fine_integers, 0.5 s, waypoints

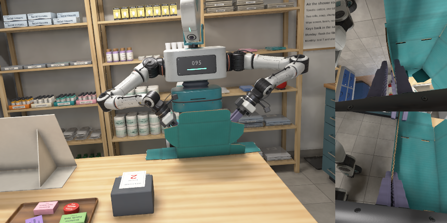R 393 -76 35, 1 62 -79, 100 -1 0, 3. L 393 84 72, -1 -70 -72, 100 0 -1, 17. Base. Camera 1736 -170 497, -97 0 -23, 2 100 -7
39304,-7562,3494,-18441,-18358,-6385,271,39328,8435,7195,17702,17790,-7287,1696,0,0,0

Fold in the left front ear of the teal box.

39313,-7534,3440,-18446,-18355,-6355,18,36844,12873,9701,14869,21041,-8611,0,-1,-2,-1
